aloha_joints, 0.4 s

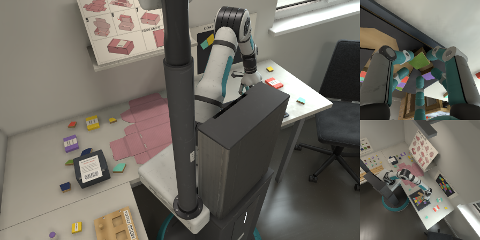R joints 70 38 97 -18 48 73, 193 -545 838, -22 -5 -97, -64 -75 18, 48, tips 0 -32 146, 31 -10 146, 18 26 146, -19 26 147, -31 -10 147. Torso joints 619. Base. Camera -348 437 1688, 56 -48 -68, -69 -72 -6
[1.230, 0.663, 1.687, -0.307, 0.838, 1.268, 0.30, 0.000, -0.032, 0.146, 0.031, -0.010, 0.146, 0.018, 0.026, 0.146, -0.019, 0.026, 0.147, -0.031, -0.010, 0.147, 0.619, 0.000, 0.000, 0.000]

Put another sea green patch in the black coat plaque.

[1.245, 0.669, 1.675, -0.307, 0.840, 1.251, 0.30, 0.000, -0.032, 0.146, 0.031, -0.010, 0.146, 0.018, 0.025, 0.146, -0.018, 0.026, 0.147, -0.031, -0.010, 0.147, 0.619, 0.000, 0.000, 0.000]
